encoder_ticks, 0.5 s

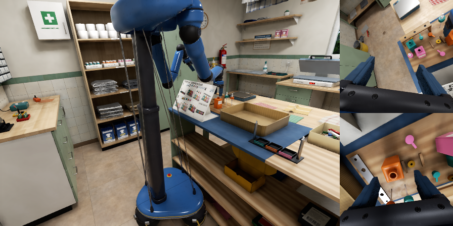R joints -27 37 61 0 -96 40, 593 48 145, 3 2 -100, 23 97 3, 77. L joints 10 10 145 0 -112 130, 494 289 383, 67 12 -73, -45 -73 -52, 94. Torso joints 845. Base. Camera -523 -1001 555, 46 81 -36, 86 -51 -5
1741,2469,2744,2051,954,2505,77,2160,2161,3696,2047,774,3523,94,845,0,0,2048

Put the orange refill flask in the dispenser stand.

1749,2479,2715,2045,950,2419,77,2160,2161,3696,2047,774,3523,94,845,0,0,2048
